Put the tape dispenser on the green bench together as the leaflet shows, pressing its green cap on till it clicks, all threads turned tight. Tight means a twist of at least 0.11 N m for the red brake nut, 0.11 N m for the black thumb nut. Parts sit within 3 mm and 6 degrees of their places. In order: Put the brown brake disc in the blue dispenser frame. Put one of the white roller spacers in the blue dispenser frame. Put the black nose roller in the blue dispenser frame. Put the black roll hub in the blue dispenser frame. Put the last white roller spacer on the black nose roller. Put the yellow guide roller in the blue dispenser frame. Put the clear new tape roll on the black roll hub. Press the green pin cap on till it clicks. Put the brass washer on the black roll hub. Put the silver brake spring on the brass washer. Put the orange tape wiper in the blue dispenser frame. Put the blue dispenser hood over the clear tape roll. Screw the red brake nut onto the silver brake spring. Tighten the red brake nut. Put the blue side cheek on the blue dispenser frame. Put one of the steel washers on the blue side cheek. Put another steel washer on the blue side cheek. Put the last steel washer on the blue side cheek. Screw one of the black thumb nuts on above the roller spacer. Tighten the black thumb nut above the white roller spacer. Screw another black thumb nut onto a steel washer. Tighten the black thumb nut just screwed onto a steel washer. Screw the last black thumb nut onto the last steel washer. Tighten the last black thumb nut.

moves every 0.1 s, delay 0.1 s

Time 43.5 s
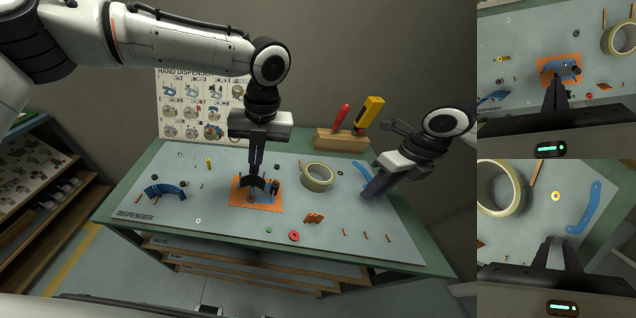C546 R602609317500600500598500521031e630538247 L510586321500600500599500486002e438506302 E508545

L500507500
L500507500
L500505500
hold
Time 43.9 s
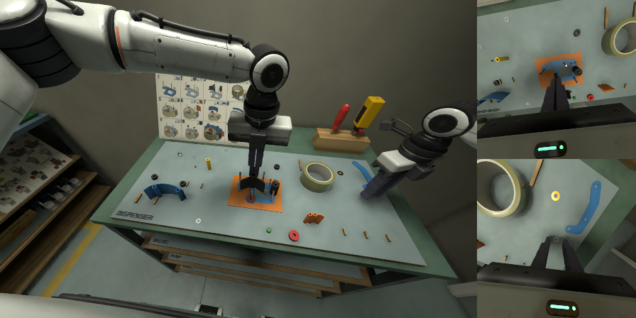C546 R602609317500600500598500521031e630538247 L510589321500600500599500486002e438507303 E508545

hold
hold
R499504501500500500497 L500506500500500500508
R499509503500500500496 L500513500
R499512503 L500521500
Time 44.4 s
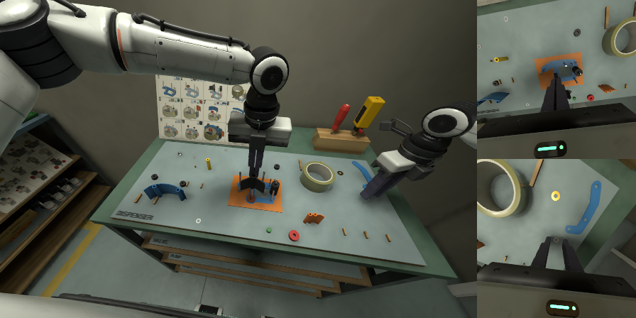C546 R601609317500600500598500521031e630539248 L510590321500600500599500486002e439508303 E508545

R499513501 L500525500
R500510500500500500497 L500527500e503510503
R501508500 L500524500
R502508500500500499497 L501517501
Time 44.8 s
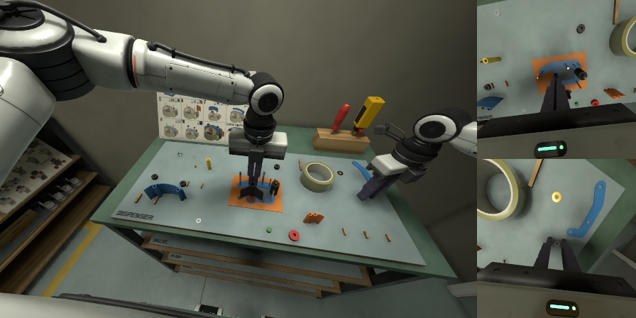C546 R601613318500600500598500521024e630540249 L510601321500600500599500486002e440513305 E508545

L501509501500500500511
R502508500500501499497 L501504501
hold
R503508500500500499497
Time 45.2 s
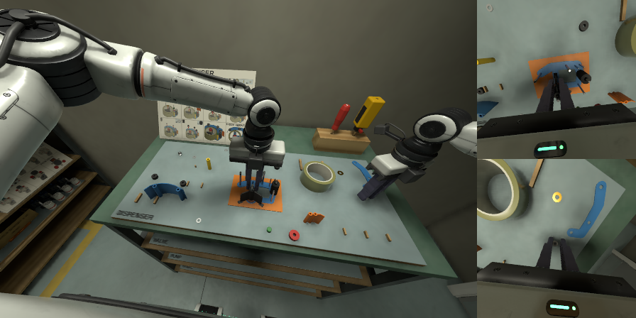C546 R601613318500600500598500521019e630540249 L510605321500600500599500486013e440515306 E508545

hold
R503508500500500499497
L501499500500500500516
R503508500500500499497 L500492500
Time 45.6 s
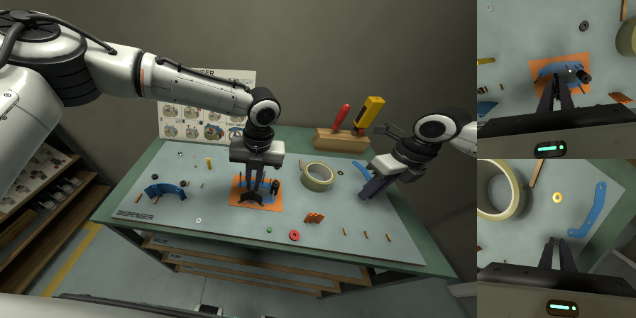C546 R601612318500600500598500521015e630540249 L510605321500600500599500486013e440515306 E508545

L500484501
L497473504499501501500
L491466509499502501500
L480471516500505500500e480487495
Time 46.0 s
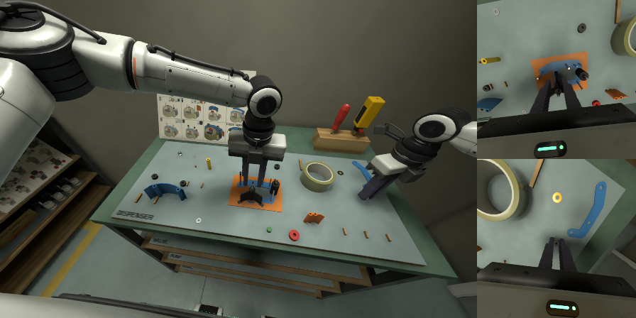C546 R601612318500600500598500521014e630540249 L509595322500600500599500485029e437510304 E508545

R503507500 L469482522500508500500e474493496
R503499500 L462493527500511500500e470501497
R500489500 L458501531500512500500e470508498
R488474501 L457506531500512501500e472511498
